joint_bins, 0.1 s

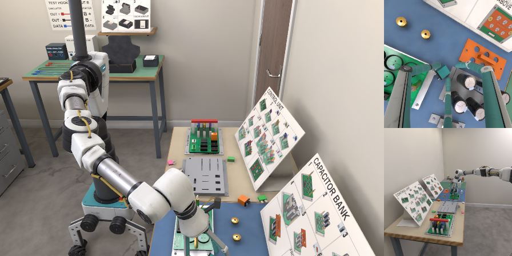R joints 94 67 -104 34 -64 63 -129, 652 -723 38, 39 0 -92, 0 -100 0, 44, tips 0 -28 199, 25 14 200, -25 14 200. Torso joints 287. Base. Camera 651 -1263 799, -10 86 -51, 99 10 -2

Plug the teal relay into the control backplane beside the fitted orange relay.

127 127 128 126 129 128 127 63 128 129 128 128 128 128 129 127 128 128 128 128 128
